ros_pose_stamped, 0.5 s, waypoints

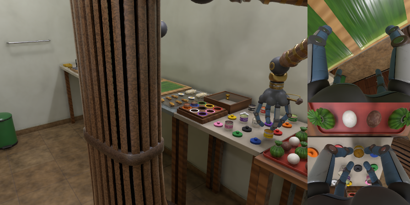R 479 -399 84, 0 0 -100, -58 82 0, 53, tips 0 -37 179, 37 0 179, 0 36 178, -37 0 179. L 616 735 165, 0 0 -100, 0 -100 0, 195, tips 0 110 179, 110 0 179, 0 -110 179, -110 0 179. Base. Camera -667 -752 581, 67 67 -34, 70 -71 -2
right_pose: {position: {x: 0.4786, y: -0.3986, z: 0.0844}, orientation: {x: -0.302, y: 0.953, z: 0.000, w: 0.000}}
right_gripper: {position: 0.0531}
right_thumb: {thumb_x: 0.0000, thumb_y: -0.0366, thumb_z: 0.1785}
right_index: {index_x: 0.0365, index_y: -0.0004, index_z: 0.1787}
right_middle: {middle_x: 0.0002, middle_y: 0.0361, middle_z: 0.1785}
right_ring: {ring_x: -0.0368, ring_y: -0.0003, ring_z: 0.1788}
left_pose: {position: {x: 0.6163, y: 0.7350, z: 0.1646}, orientation: {x: -1.000, y: 0.000, z: 0.001, w: 0.001}}
left_gripper: {position: 0.1954}
left_thumb: {thumb_x: 0.0000, thumb_y: 0.1098, thumb_z: 0.1788}
left_index: {index_x: 0.1099, index_y: 0.0000, index_z: 0.1788}
left_middle: {middle_x: 0.0000, middle_y: -0.1098, middle_z: 0.1788}
left_ring: {ring_x: -0.1098, ring_y: 0.0000, ring_z: 0.1788}
base: {forward: 0.0000, left: 0.0000, turn_left: 0.000}

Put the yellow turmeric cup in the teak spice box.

right_pose: {position: {x: 0.4788, y: -0.3973, z: 0.0600}, orientation: {x: -0.302, y: 0.953, z: 0.000, w: 0.000}}
right_gripper: {position: 0.0528}
right_thumb: {thumb_x: 0.0000, thumb_y: -0.0361, thumb_z: 0.1787}
right_index: {index_x: 0.0367, index_y: -0.0004, index_z: 0.1787}
right_middle: {middle_x: 0.0002, middle_y: 0.0355, middle_z: 0.1787}
right_ring: {ring_x: -0.0362, ring_y: -0.0003, ring_z: 0.1787}
left_pose: {position: {x: 0.6166, y: 0.7352, z: 0.1643}, orientation: {x: -1.000, y: 0.000, z: 0.001, w: 0.000}}
base: {forward: -0.0001, left: 0.0000, turn_left: 0.000}
